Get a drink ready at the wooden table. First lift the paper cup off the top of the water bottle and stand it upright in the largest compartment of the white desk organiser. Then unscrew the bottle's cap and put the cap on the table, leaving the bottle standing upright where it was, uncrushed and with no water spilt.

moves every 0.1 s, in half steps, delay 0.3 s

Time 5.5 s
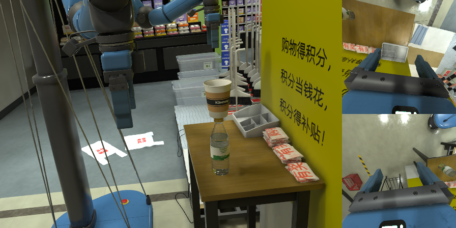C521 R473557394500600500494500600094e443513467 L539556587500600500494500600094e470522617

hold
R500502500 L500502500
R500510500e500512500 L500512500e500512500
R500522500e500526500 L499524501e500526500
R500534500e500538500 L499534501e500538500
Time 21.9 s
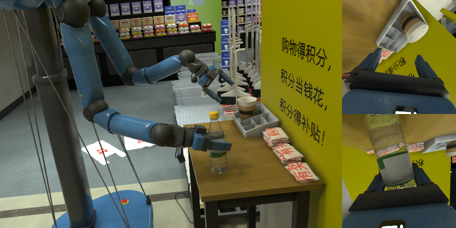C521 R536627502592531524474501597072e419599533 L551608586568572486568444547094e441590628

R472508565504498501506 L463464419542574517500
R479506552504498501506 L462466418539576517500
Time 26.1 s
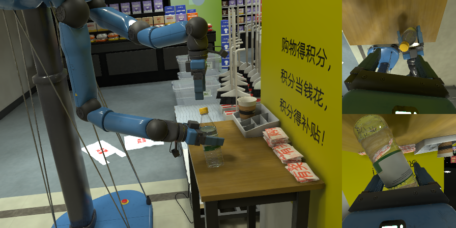C521 R532627512592531525474500597078e410599539 L519589522500600500484500401094e465535581

R509510476
R509510478500502500497
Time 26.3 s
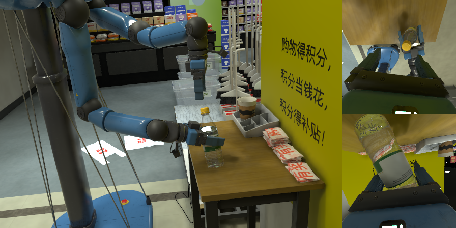C521 R533627511592531525474500597077e411599538 L519589522500600500484500401094e465535581

R509506478500502500500
R506506481500500500497
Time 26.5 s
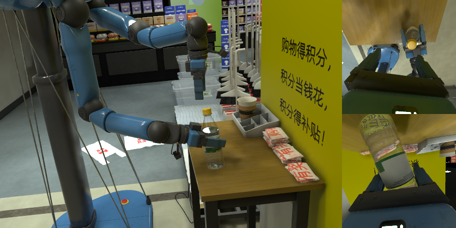C521 R534628508592531525474500597074e413599537 L519589522500600500483500401094e465535581

R507502484
R505504489500500500497
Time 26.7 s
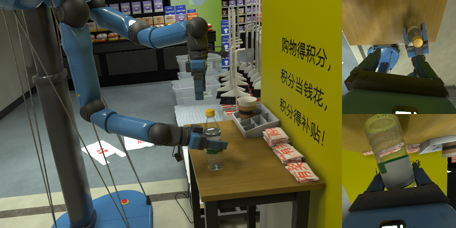C521 R535629506592531524475500597071e414599536 L519589522500600500483500401094e465535581

R504502490
hold
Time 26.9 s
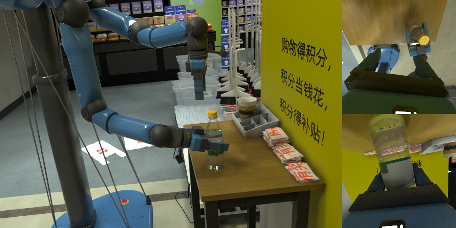C521 R535629504592530525474500597068e416599535 L519589522500600500484500401094e465535581

hold
R501502499499500501496
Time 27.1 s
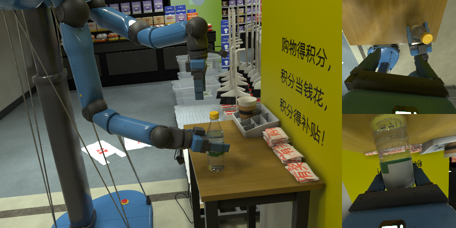C521 R536630503592530525474500597067e417599534 L519589522500600500484500401094e465535581

hold
hold
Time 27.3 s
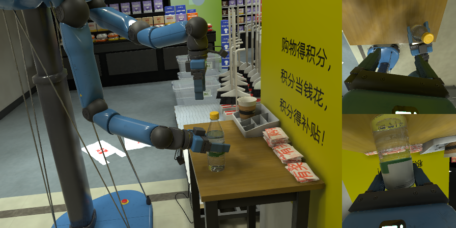C521 R536630503592530525474500597067e418599534 L519589522500600500484500401094e465535581

hold
R500502497500502500496
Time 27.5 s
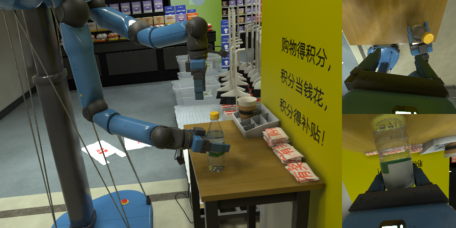C521 R536630503592531525474500597066e418599534 L519589522500600500484500401094e465535581

hold
R500500500499500501506
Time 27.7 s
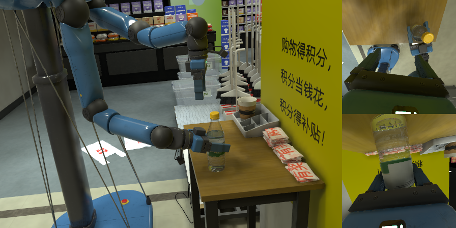C521 R536630503592531525474500597066e418599534 L519589522500600500483500401094e465535581

R500494500
R499484499
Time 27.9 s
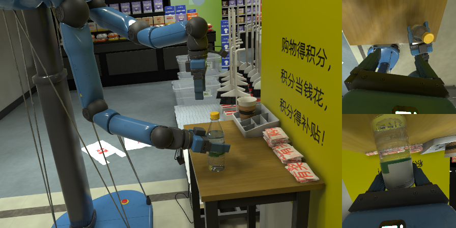C521 R536630502592530524475499597065e418599534 L519589522500600500483500401094e465535581

R500474500
R500472500
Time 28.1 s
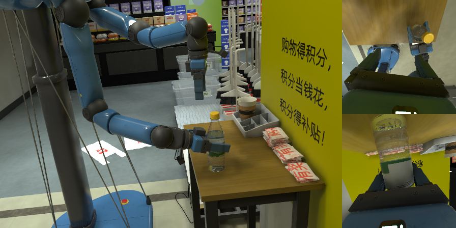C521 R536630502592531524474500597065e418599534 L519589522500600500484500401094e465535581

R499480501
hold
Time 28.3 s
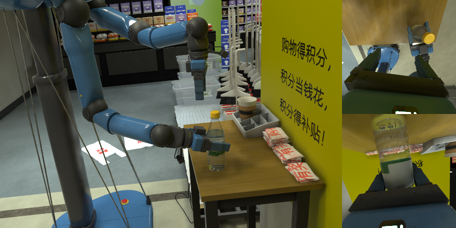C521 R536628502592531524474500597065e418599534 L519589522500600500483500401094e465535581

hold
hold
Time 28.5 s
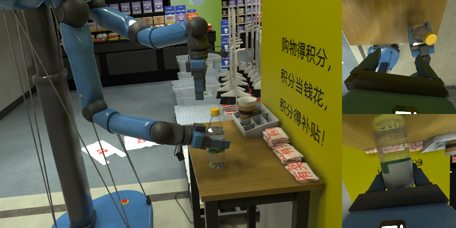C521 R536625502592531524474500597065e417599534 L519589522500600500483500401094e465535581

R495496511
R488496527
